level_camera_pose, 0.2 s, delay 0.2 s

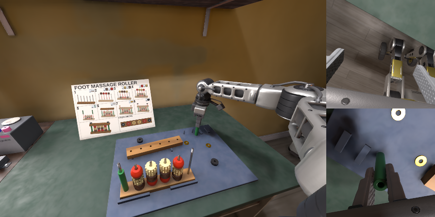R 187 390 501, 0 100 0, -45 0 -89, 17. L -366 201 -6, 0 100 0, 88 0 48, 110. Base. Camera 1217, 0 51 86, 100 0 0
R547598375500600500455500411017 L409550249500600500588500548110 B500500500

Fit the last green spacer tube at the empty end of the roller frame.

R544584370500600500456500410011
